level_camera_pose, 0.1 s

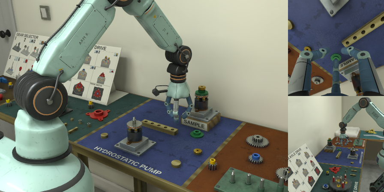R 115 558 1143, 0 100 0, 25 0 97, 34, tips 0 -26 146, 21 12 146, -22 12 145. Base. Camera 657, -1 38 93, 100 3 0
R529640536500600500525500597034t500500500i500500500m500500500 B500500500

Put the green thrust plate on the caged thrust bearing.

R539645539501600500526500597039t500498500i503502501m497501501
